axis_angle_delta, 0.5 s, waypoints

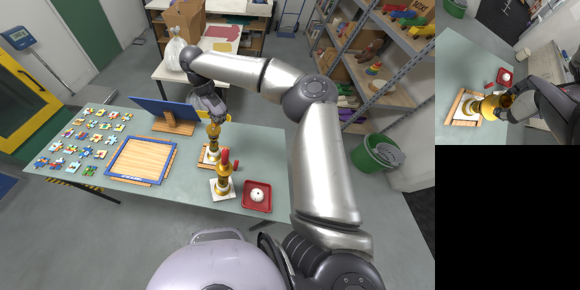R 492 -34 280, 12 12 -98, -69 -71 -17, 16, tips 13 18 104, 12 57 105, 6 37 53, -8 36 46. Base. Head -5 57. Camera 122 -7 679, 55 -5 -84, -9 -100 0

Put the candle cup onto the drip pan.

position: -0.3 0.9 -0.2; rotation: 0.12 0.13 0.98 0.8; gripper: 0.1; thumb: 0.1 1.4 -0.3; index: 0.2 -1.4 -0.4; middle: 0.0 0.0 0.0; ring: 0.0 0.0 0.0
base: 0.0 0.0 0.0
head: 0.1 -0.2
